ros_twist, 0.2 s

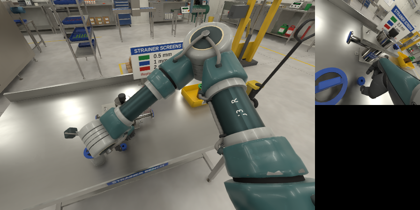R 447 21 49, 0 0 -100, 91 -42 0, 23, tips 15 20 125, 15 73 125, 7 44 74, -10 40 66, -21 39 60. Base. Camera 132 -28 516, 70 -23 -68, -31 -95 0

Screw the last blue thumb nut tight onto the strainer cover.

twist: {linear: {x: 0.002, y: -0.002, z: -0.073}, angular: {x: -0.01, y: -0.04, z: -0.16}}
gripper: {position: 0.023}
thumb: {thumb_x: 0.000, thumb_y: 0.000, thumb_z: 0.000}
index: {index_x: 0.000, index_y: 0.000, index_z: 0.000}
middle: {middle_x: 0.000, middle_y: 0.000, middle_z: 0.000}
ring: {ring_x: 0.000, ring_y: 0.000, ring_z: 0.000}
little: {little_x: 0.000, little_y: 0.000, little_z: 0.000}
cmd_vel: {linear: {x: 0.000, y: 0.000}, angular: {z: 0.00}}
